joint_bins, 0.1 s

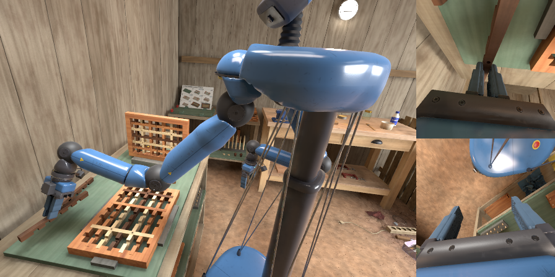R joints -9 -42 138 0 -96 8, 185 -200 800, 0 0 -100, 0 100 0, 94. L joints 35 36 74 -24 -96 67, 522 634 927, -5 45 -89, -96 -28 -8, 13. Torso joints 659. Base. Camera -227 745 1472, 56 -73 -38, -78 -62 6

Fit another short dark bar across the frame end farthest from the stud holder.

128 128 128 128 128 128 255 131 119 145 133 124 110 0 128 128 128 128
